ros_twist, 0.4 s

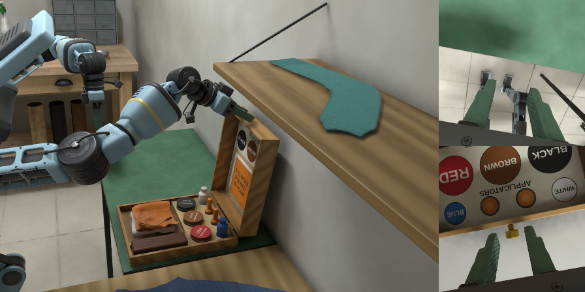R 823 -269 355, 87 0 -50, 0 100 -1, 32. L 458 137 184, 1 -18 -98, 1 -98 18, 40. Base. Camera 351 -1276 799, 33 83 -44, 94 -34 6

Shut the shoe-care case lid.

right_twist: {linear: {x: 0.033, y: -0.001, z: -0.012}, angular: {x: 0.00, y: 0.00, z: 0.00}}
right_gripper: {position: 0.032}
left_twist: {linear: {x: 0.000, y: 0.000, z: 0.000}, angular: {x: 0.00, y: 0.00, z: 0.00}}
left_gripper: {position: 0.040}
cmd_vel: {linear: {x: 0.000, y: 0.000}, angular: {z: 0.000}}
